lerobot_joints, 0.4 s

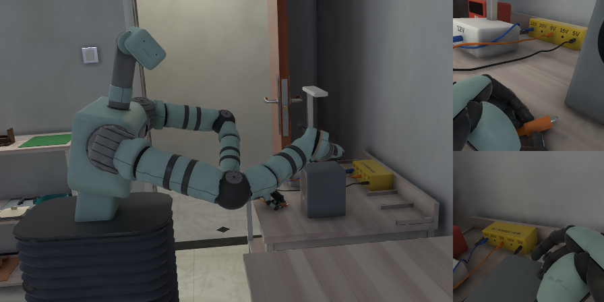R joints 76 36 -40 70 97 -53 57, 688 -5 178, -13 79 -60, 99 16 0, 37, tips 13 5 95, 13 74 96, 5 37 62. L joints 89 36 -105 107 48 -109 -135, 571 70 1, 67 -41 -62, -53 -85 0, 5, tips 14 -23 91, 15 -46 92, 5 -36 61. Torso joints 152. Base. Camera 336 -1295 574, 4 96 -26, 100 -6 -6
{"right_j1.pos": 76.4, "right_j2.pos": 35.8, "right_j3.pos": -40.0, "right_j4.pos": 70.4, "right_j5.pos": 96.8, "right_j6.pos": -53.0, "right_j7.pos": 57.0, "right_grip.pos": 46, "right_thumb_x.pos": 12.7, "right_thumb_y.pos": 5.2, "right_thumb_z.pos": 95.2, "right_index_x.pos": 12.6, "right_index_y.pos": 73.7, "right_index_z.pos": 96.1, "right_middle_x.pos": 4.7, "right_middle_y.pos": 36.5, "right_middle_z.pos": 62.3, "left_j1.pos": 89.3, "left_j2.pos": 36.4, "left_j3.pos": -104.7, "left_j4.pos": 106.9, "left_j5.pos": 48.0, "left_j6.pos": -108.7, "left_j7.pos": -134.9, "left_grip.pos": 7, "left_thumb_x.pos": 14.3, "left_thumb_y.pos": -23.2, "left_thumb_z.pos": 91.0, "left_index_x.pos": 15.4, "left_index_y.pos": -46.5, "left_index_z.pos": 92.3, "left_middle_x.pos": 5.4, "left_middle_y.pos": -36.1, "left_middle_z.pos": 61.0, "t1.pos": 152.0, "forward.pos": 0.0, "left.pos": 0.0, "turn_left.pos": 0.0}

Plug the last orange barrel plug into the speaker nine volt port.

{"right_j1.pos": 76.4, "right_j2.pos": 35.9, "right_j3.pos": -40.0, "right_j4.pos": 70.4, "right_j5.pos": 96.8, "right_j6.pos": -53.1, "right_j7.pos": 57.0, "right_grip.pos": 46, "right_thumb_x.pos": 12.8, "right_thumb_y.pos": 5.2, "right_thumb_z.pos": 95.1, "right_index_x.pos": 12.6, "right_index_y.pos": 73.7, "right_index_z.pos": 96.0, "right_middle_x.pos": 5.0, "right_middle_y.pos": 36.6, "right_middle_z.pos": 62.7, "left_j1.pos": 89.1, "left_j2.pos": 36.2, "left_j3.pos": -104.8, "left_j4.pos": 106.7, "left_j5.pos": 47.8, "left_j6.pos": -108.8, "left_j7.pos": -134.7, "left_grip.pos": 0, "left_thumb_x.pos": 15.4, "left_thumb_y.pos": -35.5, "left_thumb_z.pos": 86.5, "left_index_x.pos": 17.6, "left_index_y.pos": -36.9, "left_index_z.pos": 86.7, "left_middle_x.pos": 5.4, "left_middle_y.pos": -36.2, "left_middle_z.pos": 57.8, "t1.pos": 151.9, "forward.pos": -0.2, "left.pos": 0.0, "turn_left.pos": 0.0}
